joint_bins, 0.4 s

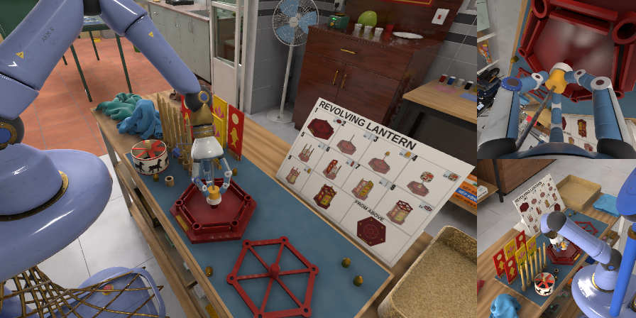R joints -28 49 -41 112 -1 36 -15, 447 -158 888, -16 -49 -85, 96 14 -26, 32, tips 0 -23 147, 20 11 145, -22 13 147. Torso joints 578. Base. Camera 187 -594 1396, 49 61 -62, 80 -60 4

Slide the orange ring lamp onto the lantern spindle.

128 128 128 128 128 128 128 69 128 125 128 131 130 128 125 130 129 128 128 128 128
